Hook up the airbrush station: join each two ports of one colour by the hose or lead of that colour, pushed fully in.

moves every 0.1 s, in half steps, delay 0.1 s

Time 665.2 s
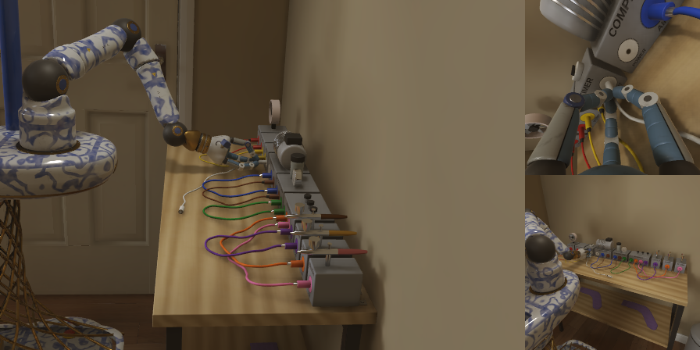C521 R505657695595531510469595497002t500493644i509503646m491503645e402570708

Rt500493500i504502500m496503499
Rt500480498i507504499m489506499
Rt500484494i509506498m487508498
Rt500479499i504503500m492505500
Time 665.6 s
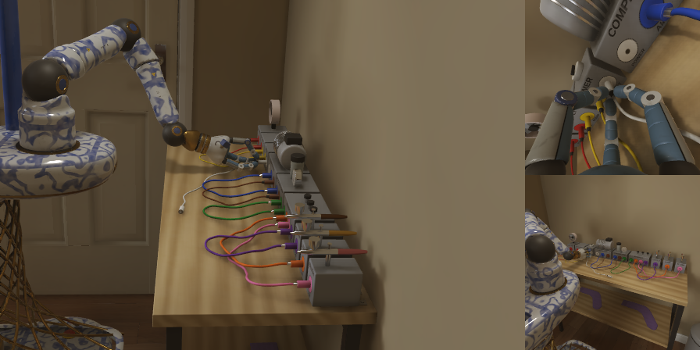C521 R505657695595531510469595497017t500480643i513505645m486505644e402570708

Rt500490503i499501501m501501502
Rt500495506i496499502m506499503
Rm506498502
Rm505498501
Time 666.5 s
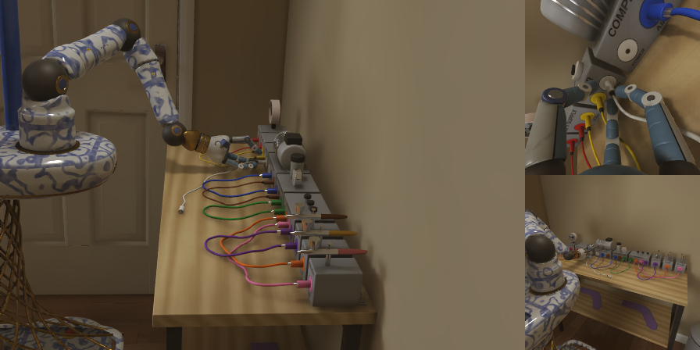C521 R505657695595531510469595497024t500468647i512506647m488507647e401570708

R495492495498500520500
R495490495498500526500
R497492495498500528500
R495490495496500530500e511450468
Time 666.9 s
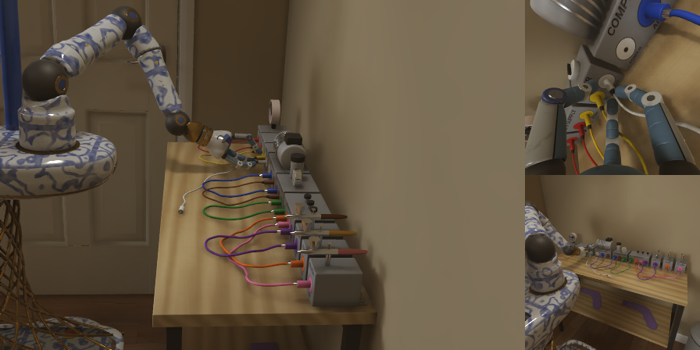C521 R504656695589545509455589496023t500468647i512506646m488507646e403561704

R495490497496500528500e511454466
R497490495497500524500e510468473
R497492495498500520500e506482483
R497496495499500512500e502500498
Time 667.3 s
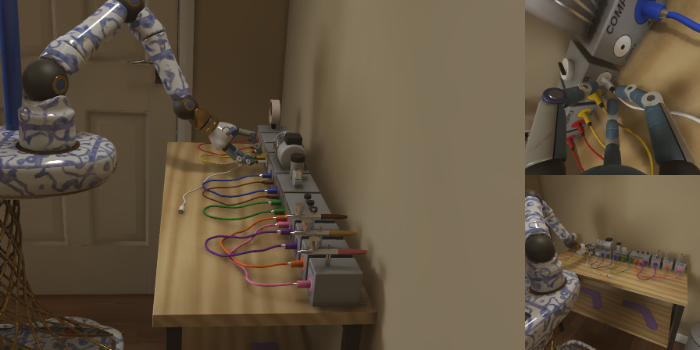C521 R503654695579561508439579493023t500468647i512506646m488507646e406548694

R499500496
hold
hold
hold
R484480488500502500500
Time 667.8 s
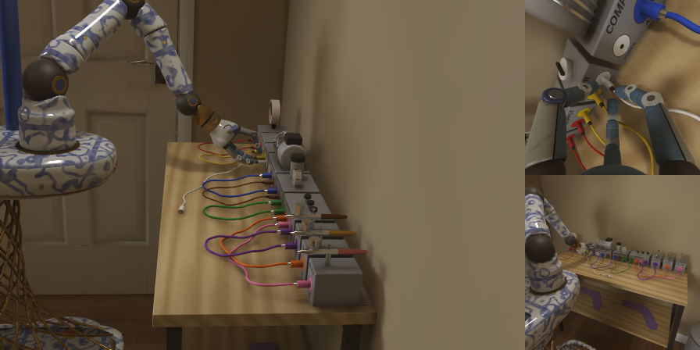C521 R503654695576564508436577493023t500468647i512506646m488507646e407545691

R472462478500506500500
R466466466500520500500
R467482456500532500500
R467492452498536500500
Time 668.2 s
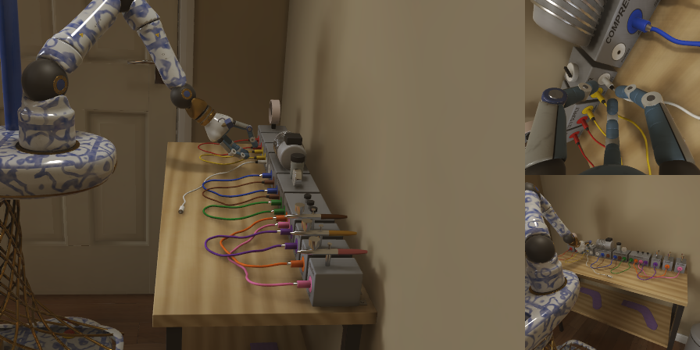C521 R498648691576564503436576498023t500468647i512506646m488507646e401541691

R470496449498538500500
R472500449498540500500
R470502449498540500500
R471500447498538498500
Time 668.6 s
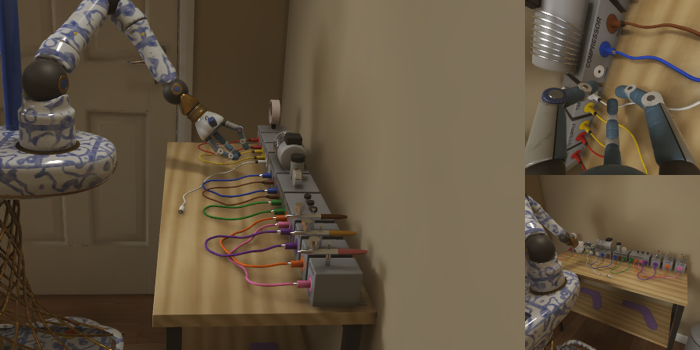C521 R491647681574565482437576515023t500468647i512506646m488507646e389545700

R473500447500538498500
R472500449500540500500
R472500449498538500500
R472500449498538498500e459614548
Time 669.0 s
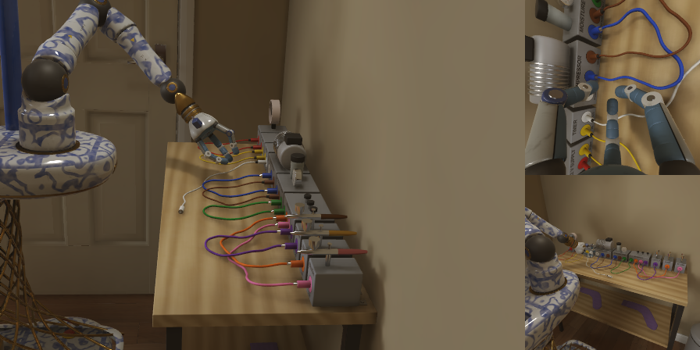C521 R485647670566565463444576532023t500468647i512506646m488507646e379556709

R472502449500538498500e469608540
R472502449500538500500
R474500449498538500500
R474500449498538500500
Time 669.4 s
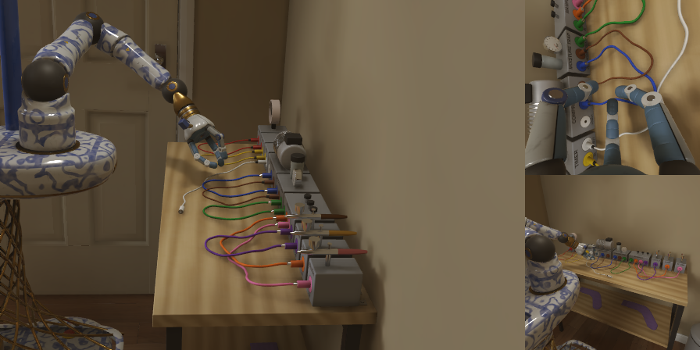C521 R478647660554564446455576546023t500468647i512506646m488507646e374570715

R472500451500538500500
R472500451500536500500
R472502449500536500500e519558506
R472504449500538500500
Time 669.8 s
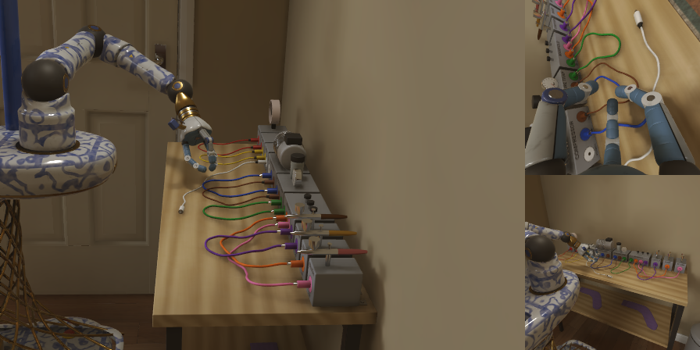C521 R472647650537564433470577556023t500468647i512506646m488507646e375579717

R472506451500538500500
R472508451500536500500
R474512451502536500500
R473516453502536500500e542542493
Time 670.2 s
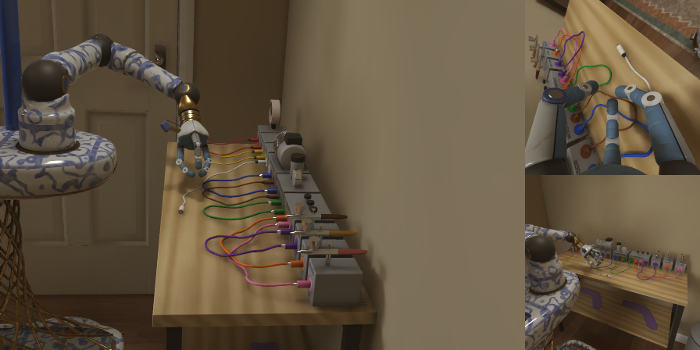C521 R466648639517564425487577562023t500468647i512506646m488507646e382585717

R475518456500534500500
R478518460500528500500
R480516467502518500500
R488510479502510500500
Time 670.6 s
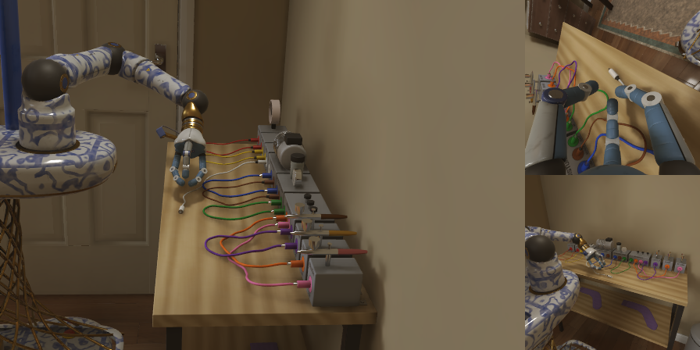C521 R460651630498564423502577564023t500468647i512506646m488507646e391590715

hold
hold
R498502498
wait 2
R498504498
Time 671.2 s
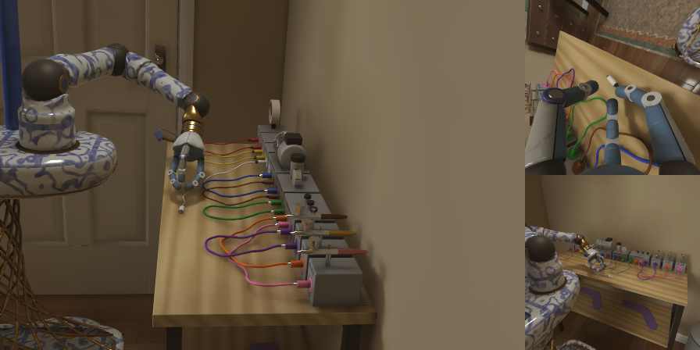C521 R458652628494564424505577564023t500468647i512506646m488507646e394590714

hold
hold
hold
R498516481500498500500
R499530465500496500500
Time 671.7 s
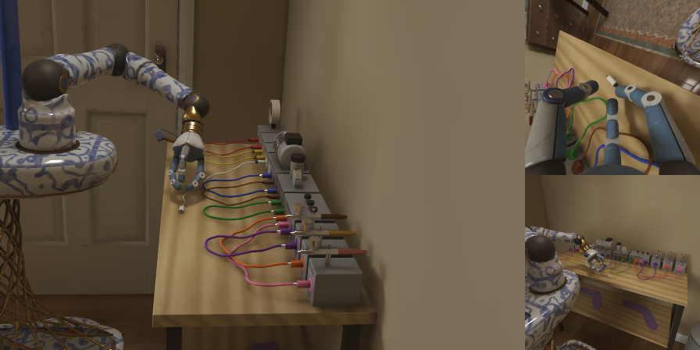C521 R458652628494564424505577564023t500468647i512506646m488507646e394590714

R500540463500494500500e507536497
R500540471502494500500e502540498
R498532481e500528500
R498526489
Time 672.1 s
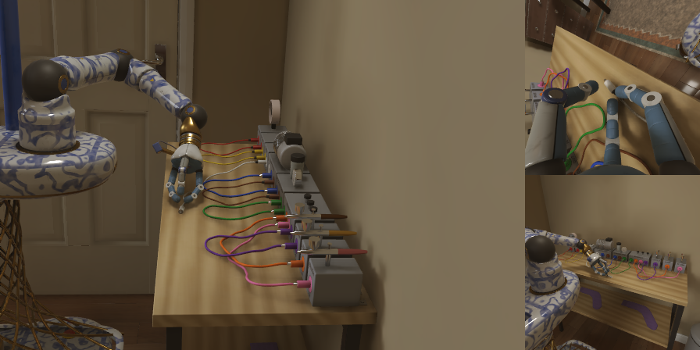C521 R459660622497564423502577564023t500468647i512506646m488507646e397595713

R499514496
Ri500502501m500502501
Ri500505501m500504502
Ri500507501m499506502
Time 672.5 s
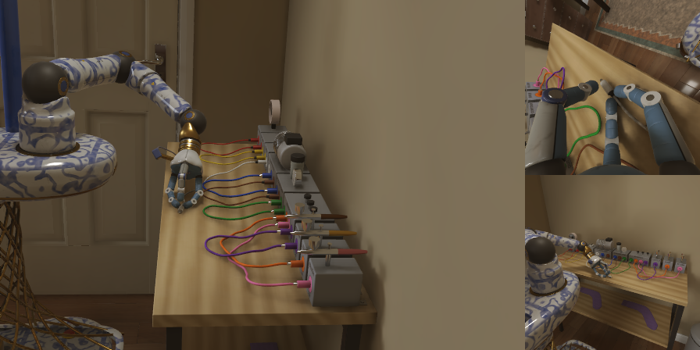C521 R459663621497564423502577564022t500468647i512504646m489505646e398595713

Ri500509502m498508503
Ri500510502m498510503
R499504494i500511502m497511502
R500502492
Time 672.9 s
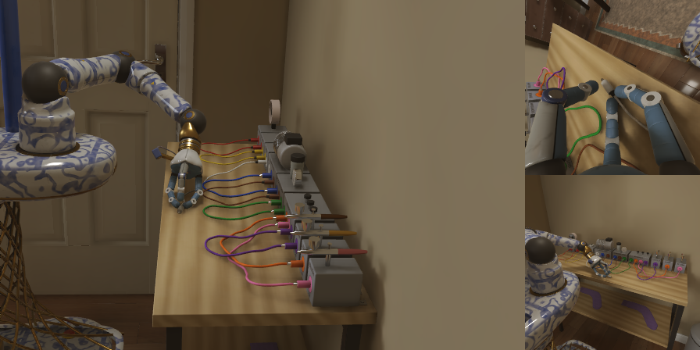C521 R459662621497564423502577564022t500468647i512506647m489506647e398595713

R500506492
R501510494
hold
Ri501497500m499497501
Ri501496500m498496501
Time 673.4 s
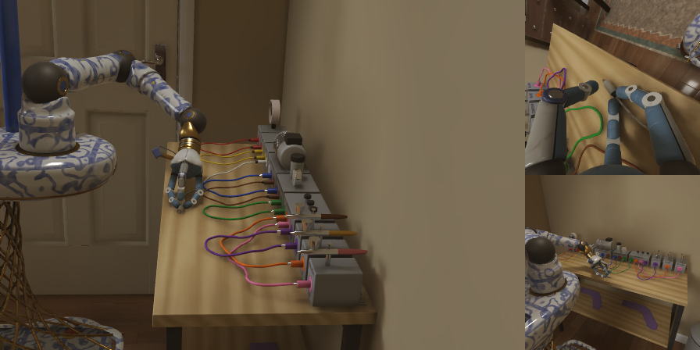C521 R459662620497564423502577564024t500468647i511508647m489508646e399595712

R499510494m497496501
Ri493496499m505495500
Ri487497498m511496499
Ri486499498m515499497
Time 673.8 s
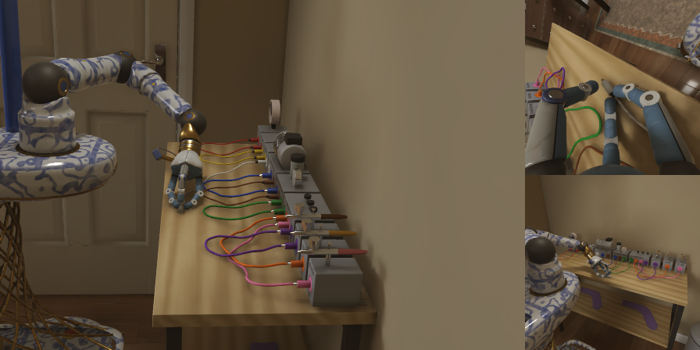C521 R459663620497564423502577564020t500468647i511503646m489502647e399595712

Ri482500495m519500493
Ri481502492m522502489
Ri481504490m522506490
Ri484508492m520509491
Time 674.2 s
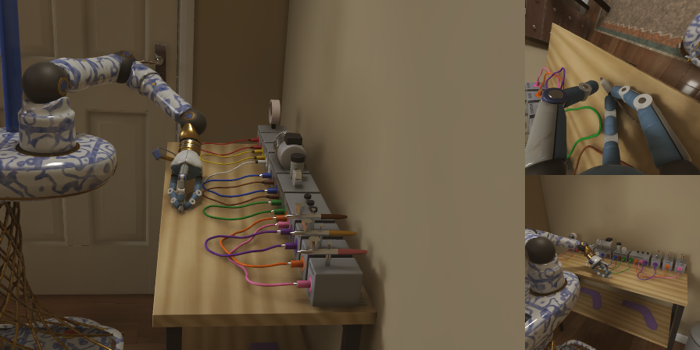C521 R459663620497564423502577564016t500468647i507502648m491501649e399595712

Ri485510493m518510491
hold
hold
hold
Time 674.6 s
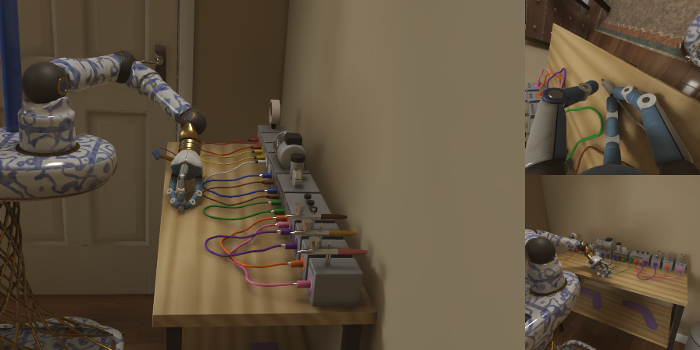C521 R459662619497564423502577564018t500468647i508505647m491505647e399595712

R498490500
R498472500
R498466498
R499470496
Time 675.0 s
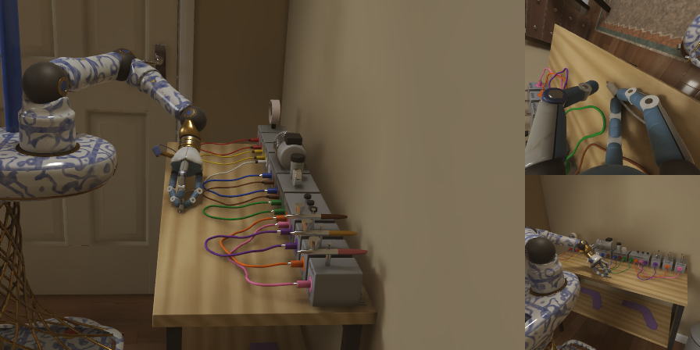C521 R459659620497564423502577564025t500468647i508513648m492512648e398593713

R499482496i486496493e487514505
Ri489494494e484524509
Ri491493495
R498504498500500500500i491493495m512497494
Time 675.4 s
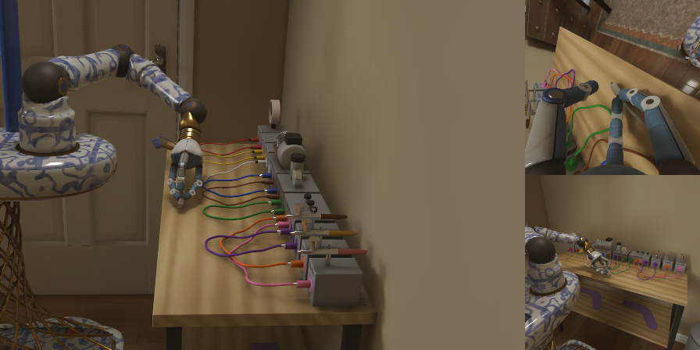C521 R459655620497564423502577564026t500468647i509514649m493513647e398591713

Ri492496496m506494496
Ri492498497m502493498
hold
hold
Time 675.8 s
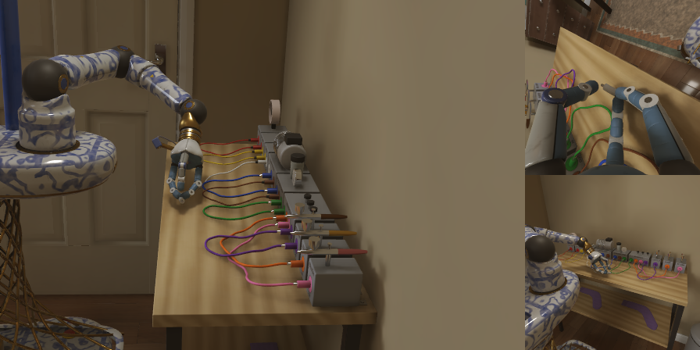C521 R459655620497564423502577564021t500468647i509508648m496511646e397591713

hold
R499522496
R499538496
R498536498
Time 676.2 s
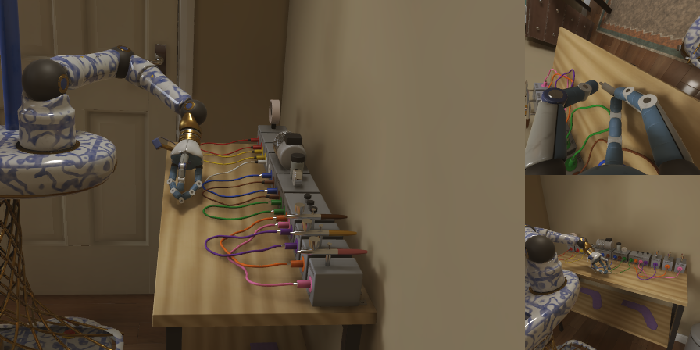C521 R459656620497564423502577564020t500468647i508507648m495510646e398592713

R498526498
R499516496
hold
hold
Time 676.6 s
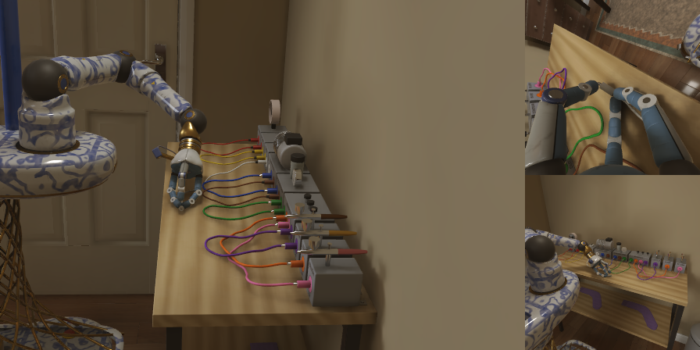C521 R459662620497564423502577564018t500468647i507506647m495508646e399595713

hold
hold
Ri502502500m498501500
Ri506504500m491505500
Ri509506500m490506499
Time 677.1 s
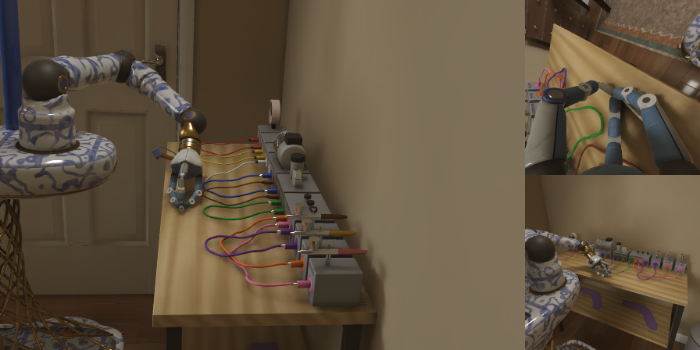C521 R459662620497564423502577564018t500468647i508505647m495508646e399595712

Ri510507501m491507499
Ri505504501m490509501
Ri502503503m492509504
Ri496501503m498507505
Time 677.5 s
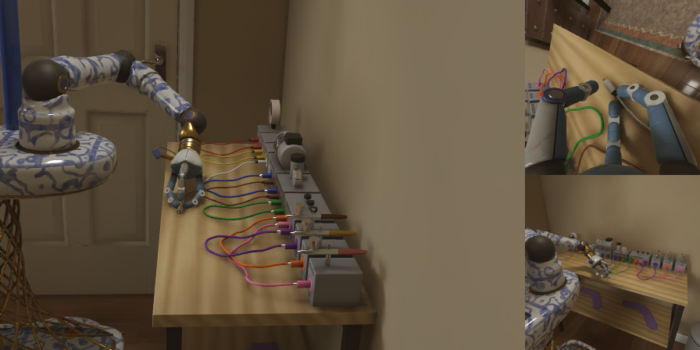C521 R459662620497564423502577564027t500468647i514508646m487511643e399595712

Ri491499501m507503503
Ri489499500m512501500
Ri490498499m514501500
Ri494499498m511503500
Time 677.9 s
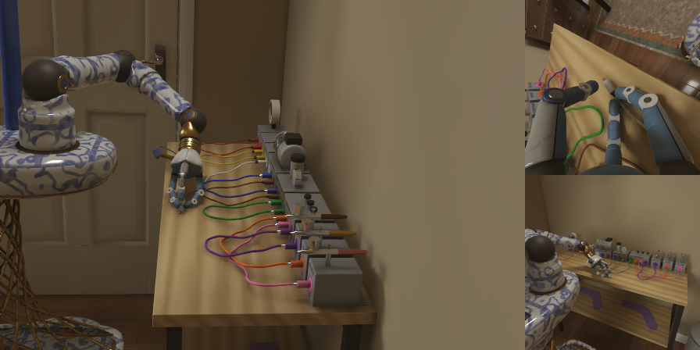C521 R459662620497564423502577564021t500468647i508507648m491509645e399595713

hold
hold
hold
hold
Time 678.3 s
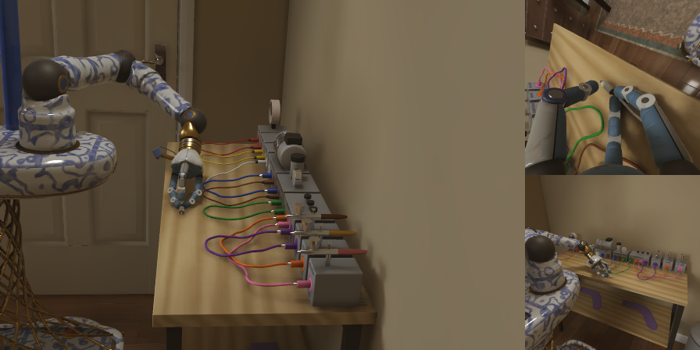C521 R459662620497564423502577564019t500468647i509506649m495508647e399595712

hold
Ri494497495m499493497
Rm499489496
Ri494497495m499486494
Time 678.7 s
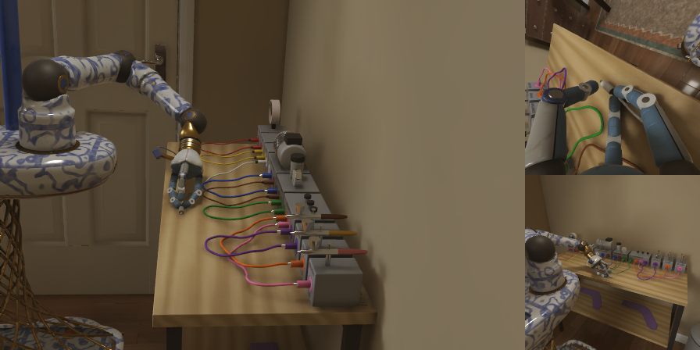C521 R459662620497564423502577564017t500468647i509504648m494506646e399595712

Rm501488494
R498502498i496500497m504493496
Ri497499497m508502499
Rm503508503
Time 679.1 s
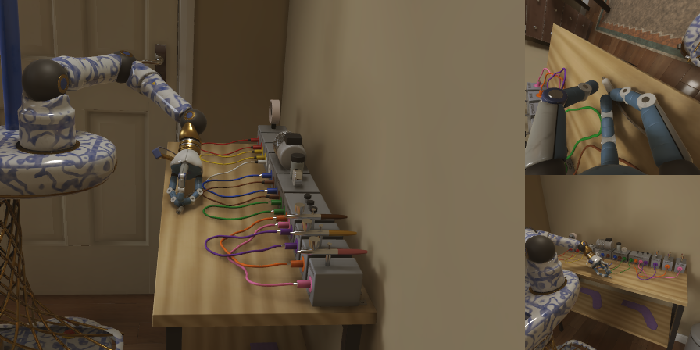C521 R459662620497564423502577564015t500468647i505502644m494493641e399595712

Rm501509504
Ri497498498m499507503
hold
Rm500505502
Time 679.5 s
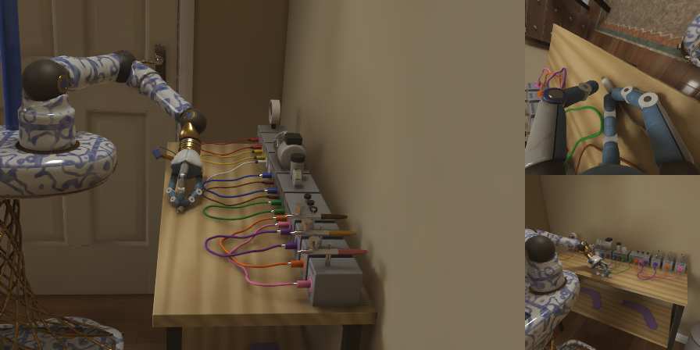C521 R459662620497564423502577564014t500468647i507503644m495498644e399595712

Rm500507502
Rm500512503
Rm500516504
Rm500514503
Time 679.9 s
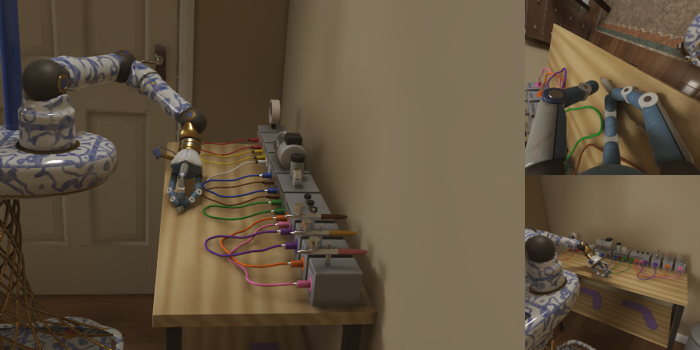C521 R459662620497564423502577564014t500468647i507503644m495500644e399595713

Rm499509502
Rm498504502
Rm499500501
Rm499499501
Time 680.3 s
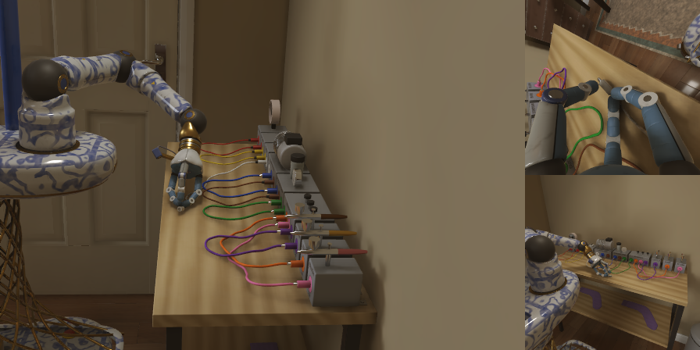C521 R459662620497564423502577564015t500468647i507502644m495505645e399595713

Rm499498501
Rm500499500
hold
Ri504505502m495505501
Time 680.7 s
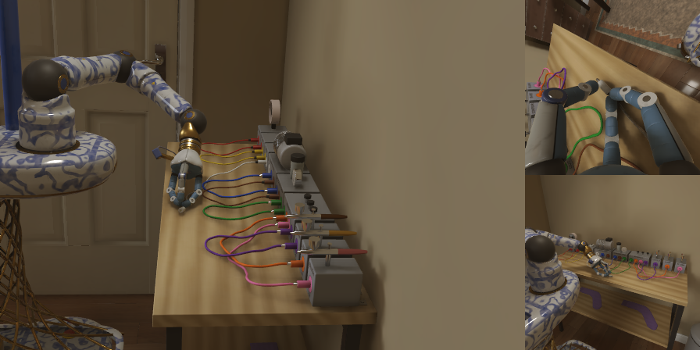C521 R459662620497564423502577564014t500468647i506501643m493502646e399595712

Ri505506503
hold
Rm493508502
Rm491511503
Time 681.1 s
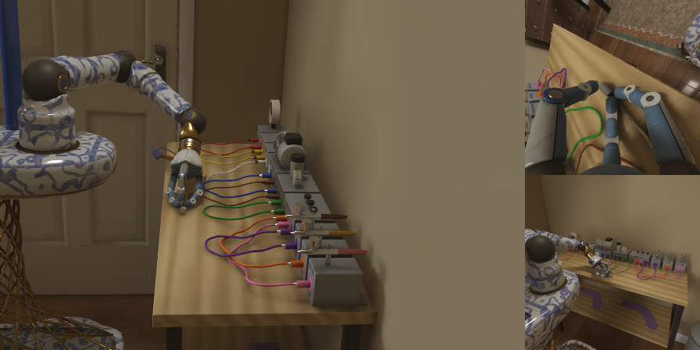C521 R459662620497564423502577564020t500468647i510506646m491503645e399595712

Rm489514504
Rm489516505
Rm489517506
Rm493517506
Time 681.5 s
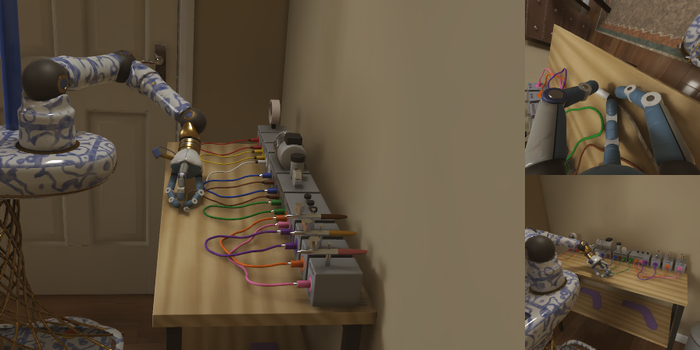C521 R459662620497564423502577564023t500468647i511506646m487506645e399595712

Rm496516505
Rm498516505
Rm498516504
Rm498517504
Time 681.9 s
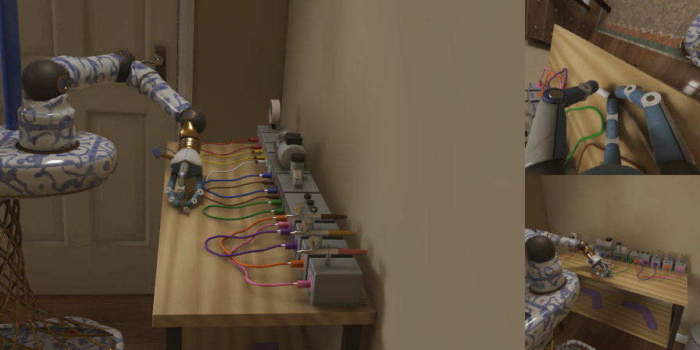C521 R459661620497564423503577564022t500468647i511506646m489506647e398595713

Rm496518504
Rm495518504
Rm494519503
R498504498m493519503
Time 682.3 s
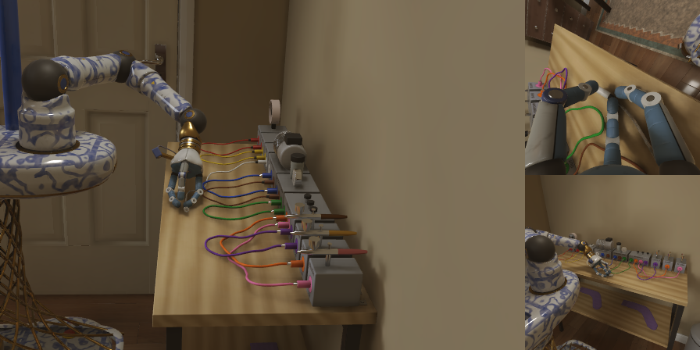C521 R459661620497564423503577564022t500468647i511506646m490506647e398595713

R499492504m492519503
R500484510m491518503e478506509
R499484516m493512502e473510511
R499488516m497500501
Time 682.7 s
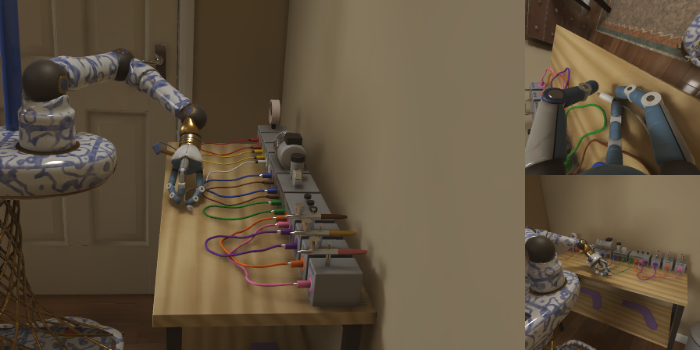C521 R459659622497564423503577564029t500468647i511506646m484517649e397594713

R500494508m500493500
hold
hold
R498502498i504502500m496501499
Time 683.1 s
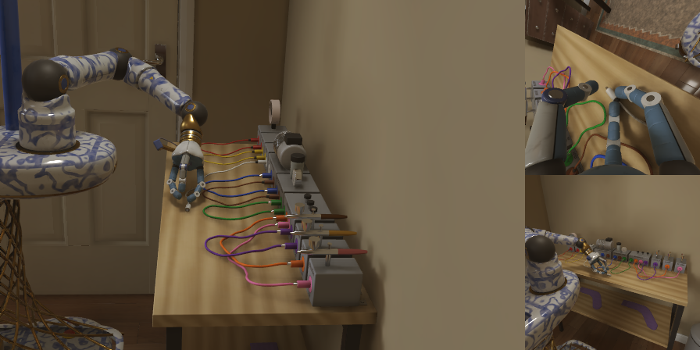C521 R459657624497564423502577564028t500468647i511506646m483513649e396593714

Ri506503500m489504498
hold
Rm493502499
hold
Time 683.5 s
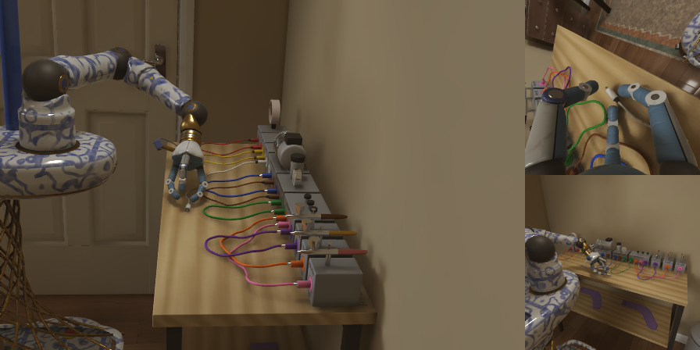C521 R459657624497564423502577564038t500468647i516509646m474516647e396593714

hold
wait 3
R498492498500492500500
R498484500500484500500
R500482508502478500500
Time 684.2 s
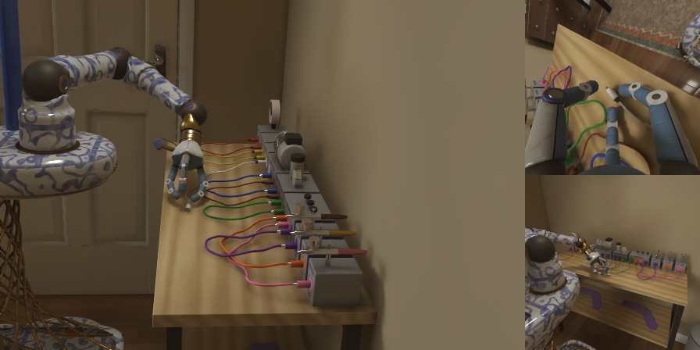C521 R459656624499564423501577564039t500468647i517509646m472516647e395592714

R505482513502474500500
R507486514500478500500e456502513
R504492511500484498500e463516510
R503498505e480516506
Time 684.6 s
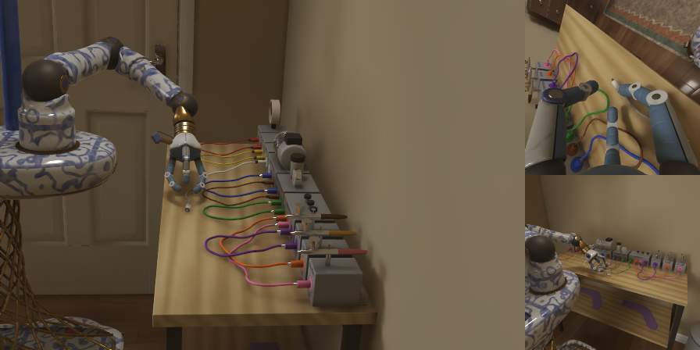C521 R461652627512564424490577563039t500468647i517509646m472516647e388586716

Re487518505
hold
hold
hold
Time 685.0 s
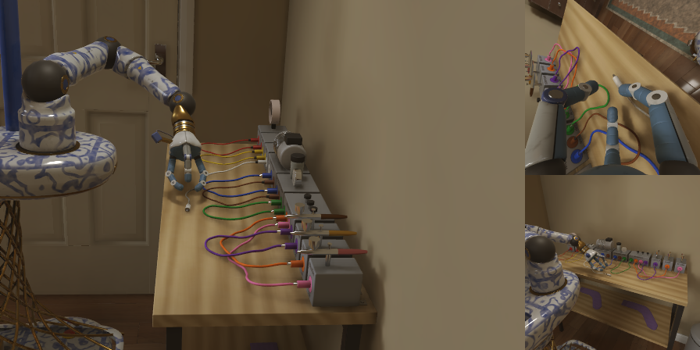C521 R461652628515564425488577563039t500468647i517509646m472516647e387586716

hold
Ri495497500m512493501
hold
Rm513493499
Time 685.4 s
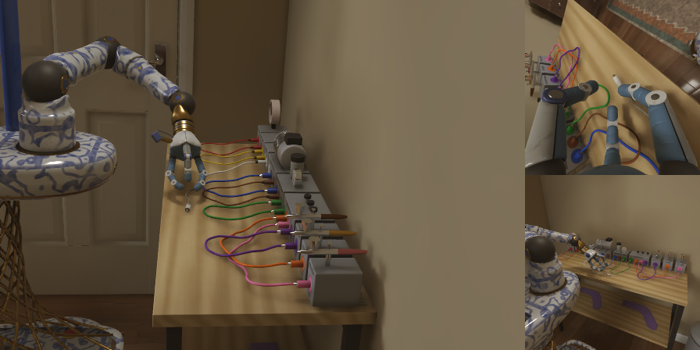C521 R461652628515564425488577563034t500468647i515508646m477513648e387586716

Ri498499500m509495498
Rm505497499
hold
hold
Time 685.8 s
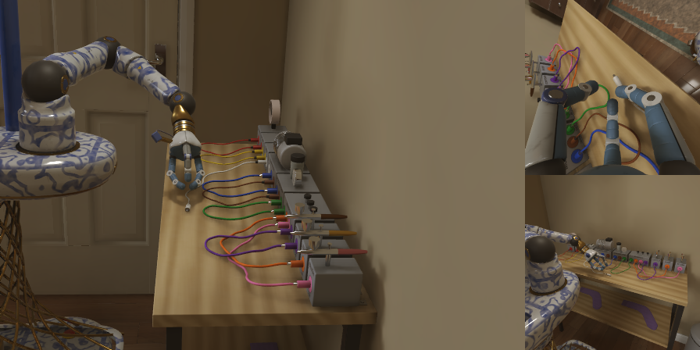C521 R461652628515564425488577563024t500468647i512507646m488507647e387586716

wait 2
R503520488502510500500
R506538481502520500500
R507544479500524502500
R504540482500520500500
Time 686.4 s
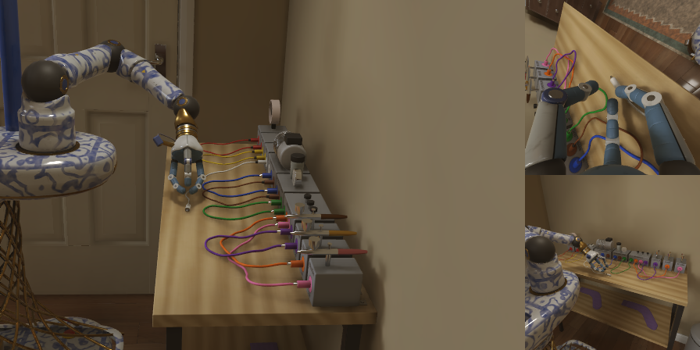C521 R462656626509564424493577564023t500468647i512507646m488507647e391589715

R503534488502512498500
R499524494
R499512496e494528501
Re487528503
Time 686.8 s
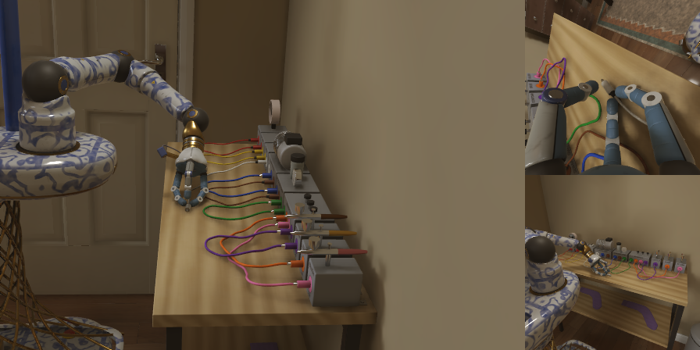C521 R462662624501564423499577564023t500468647i512506646m488506646e397595713

Ri500504501m500504500
Ri500506502m500506501
Ri493501501m507502500
Ri487500499m513499499
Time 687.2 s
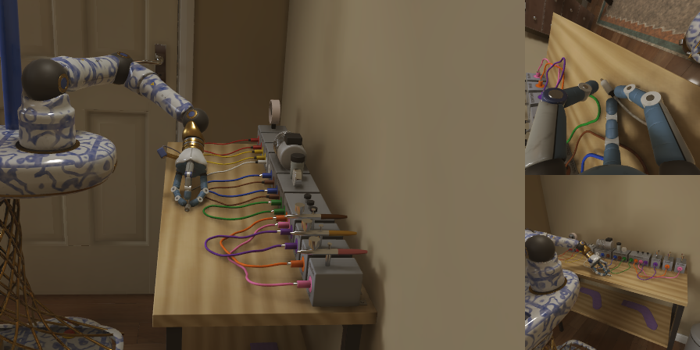C521 R462662624501564424499576564022t500468647i511505646m489505646e397596713

Ri486500499m513500499
Ri483499495m515499497
Ri482499492m516498494
Ri484501491m517498490
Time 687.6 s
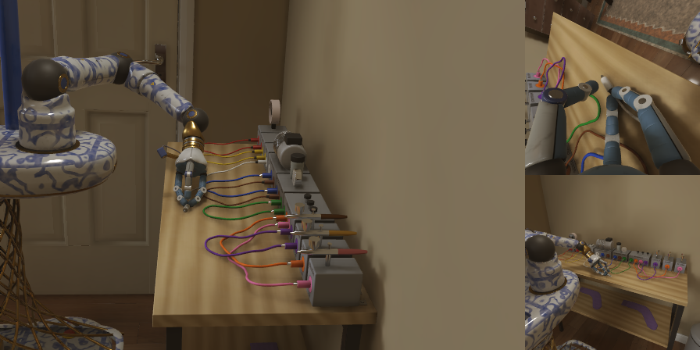C521 R462662624501564424499576564015t500468647i507503649m493503649e396596713

Ri489504494m512501493
R498504498500500500500i492508495m507505495
Ri494509496m505507496
Ri494509496m504507496
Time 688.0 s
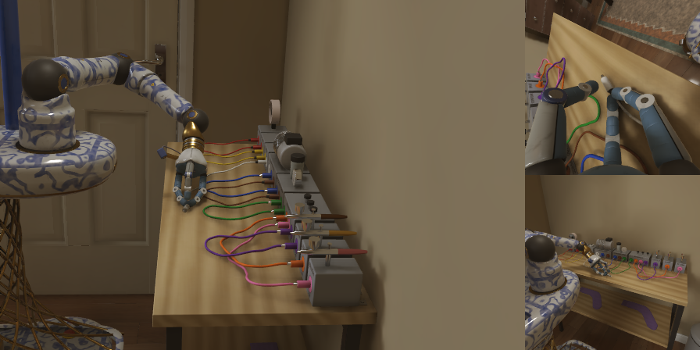C521 R462663624501564423499577564014t500468647i506504646m495504646e397597713

R498504498i492507495m504505496
Ri491505495m505502497
Ri490502496m506499498
Ri489499498m508496500
